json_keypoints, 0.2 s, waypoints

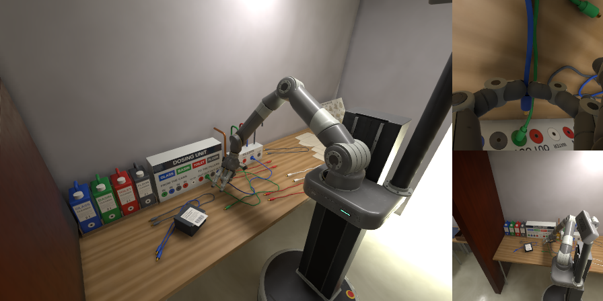R 232 -542 66, 34 3 -94, 88 34 33, 1, tips 0 -14 158, 30 94 176, 0 10 159, -30 95 177. Base. Camera 800 276 841, -50 -72 -48, -82 58 -1
{"arm": {"points": [190.8, -546.1, 178.3, 222.8, -545.6, 62.1, 240.8, -538.6, 68.9], "thumb": [0.0, -13.9, 157.6], "index": [30.3, 94.1, 176.4], "middle": [0.0, 9.9, 159.3], "ring": [-30.3, 94.6, 176.6]}, "base": [0.0, 0.0, 0.000]}

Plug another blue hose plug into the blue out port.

{"arm": {"points": [162.9, -561.7, 171.9, 201.5, -566.8, 58.0, 219.7, -563.6, 65.7], "thumb": [0.0, 2.3, 147.1], "index": [30.3, 94.3, 176.8], "middle": [0.0, -15.5, 141.8], "ring": [-30.3, 93.7, 176.7]}}
